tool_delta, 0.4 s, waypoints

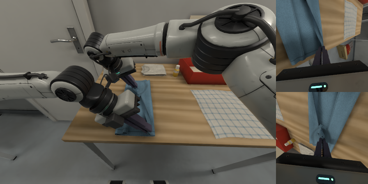R -19 311 387, 40 85 34, -91 42 3, 3. L 32 319 153, 64 77 -1, 77 -64 -2, 4. Base. Head 0 43. Camera 1168, 0 68 73, 100 0 0

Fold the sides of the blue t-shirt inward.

R500502499497502501515 L500500500508500500504 B499500500 E501499
